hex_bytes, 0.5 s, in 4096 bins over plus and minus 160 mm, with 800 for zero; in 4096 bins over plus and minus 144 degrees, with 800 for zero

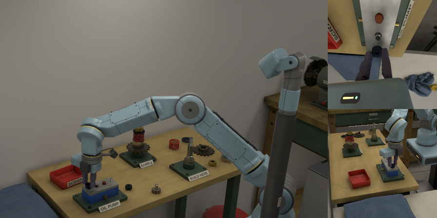R -190 942 1500, -1 100 -1, 83 0 -56, 23. Base. Camera 1029, 2 40 92, 100 -6 0

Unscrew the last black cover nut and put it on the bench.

87C7C17FC8048014DBFFF800800800
